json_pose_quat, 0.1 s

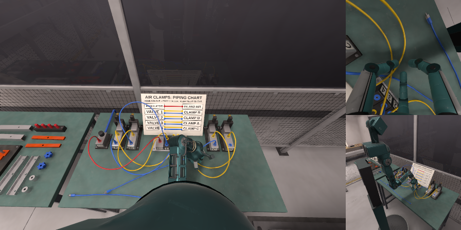R 405 -48 101, -15 -23 -96, -66 75 -8, 26, tips 0 -21 152, 19 11 153, -18 11 153. Base. Head 13 51. Camera 105 17 868, 61 14 -78, 22 -97 0
{"arm": {"position": [0.405, -0.048, 0.101], "rotation": [0.109, 0.344, -0.929, 0.084], "gripper": 0.026, "thumb": [0.000, -0.021, 0.152], "index": [0.019, 0.011, 0.153], "middle": [-0.018, 0.011, 0.153]}, "base": [0.000, 0.000, 0.000], "head": [0.225, 0.889]}

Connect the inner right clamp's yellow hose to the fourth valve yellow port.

{"arm": {"position": [0.405, -0.048, 0.086], "rotation": [0.080, 0.350, -0.931, 0.072], "index": [0.018, 0.011, 0.153]}, "head": [0.227, 0.889]}
